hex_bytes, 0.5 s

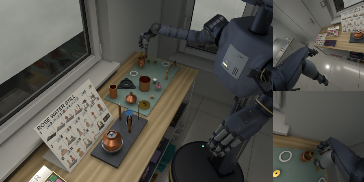R 67 882 1474, 0 100 -1, -57 0 82, 27, tips 15 26 124, 23 68 125, 7 68 125, -10 40 66, -21 39 59. L 281 557 410, 0 100 0, 94 0 33, 96, tips 15 12 123, 21 -106 124, 4 -106 125, -13 -107 122, -28 -104 102. Base. Camera 1077, 1 66 75, 100 -2 0

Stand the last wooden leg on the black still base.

3E4C028FD80E7FFA3FB7A800800800800800800800800800800800800800800800800800800800800800000800800800800800800800800800800800800800800800800800800
